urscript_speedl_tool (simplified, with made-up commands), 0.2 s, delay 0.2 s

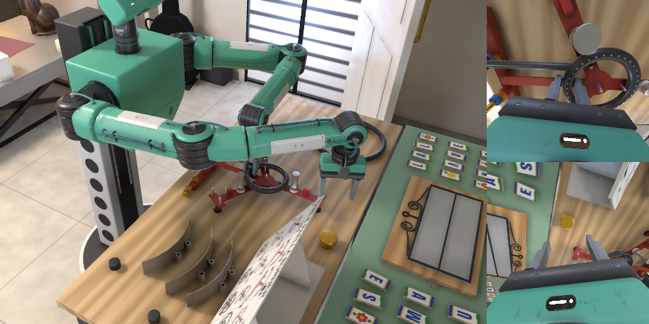R 274 802 885, 0 100 -2, -100 0 5, 72. L 52 944 1156, -1 100 -1, 81 0 -58, 27. Base. Camera 1006, 2 62 78, 100 -3 0

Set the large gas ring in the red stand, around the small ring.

right: speedl(in_tool([0.000, 0.000, 0.000, 0.00, 0.00, 0.00]), a=5)
right: rq_move(88)
left: speedl(in_tool([0.002, 0.000, 0.004, 0.00, 0.00, 0.00]), a=5)
left: rq_move(182)
set_base([0.000, 0.000, 0.00])
